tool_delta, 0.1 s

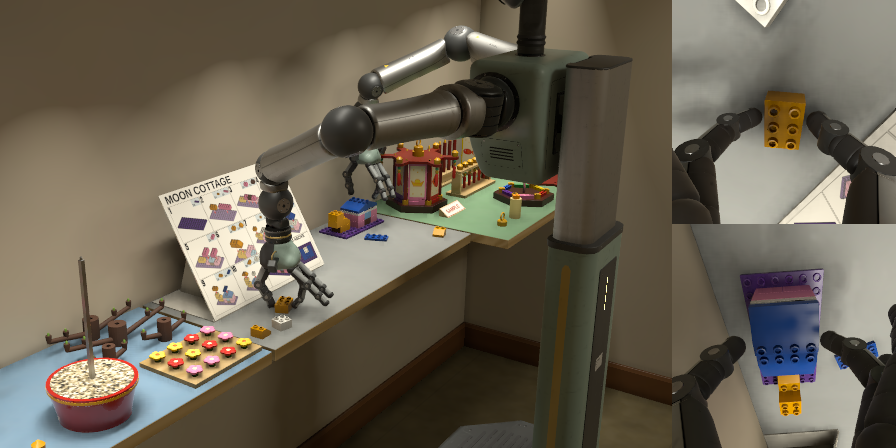R 82 729 2461, -2 100 -6, 81 -2 -58, 63, tips 0 -42 145, 23 87 141, 0 39 146, -23 88 140. L -117 801 1833, 5 100 -2, -98 6 20, 37, tips 0 29 145, 23 -103 129, 0 -26 146, -23 -103 129. Base. Camera 1603, 0 32 95, 100 0 0

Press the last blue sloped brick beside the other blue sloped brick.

R500509498502501501471t500501499i500512492m500489497r500510493 L500500500500500500499t500500500i500500500m500499500r500500500 B500500500
